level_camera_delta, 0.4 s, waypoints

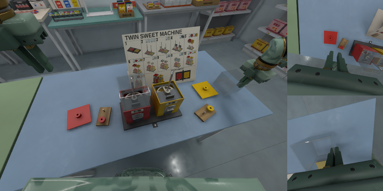R 518 417 375, 0 100 1, 28 1 -96, 3. L -289 197 244, 0 100 -1, 97 0 25, 14. Base. Head 0 54. Camera 499, 0 81 59, 100 0 0

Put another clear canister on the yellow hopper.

R498489500500499500497 L500500500 B500500500
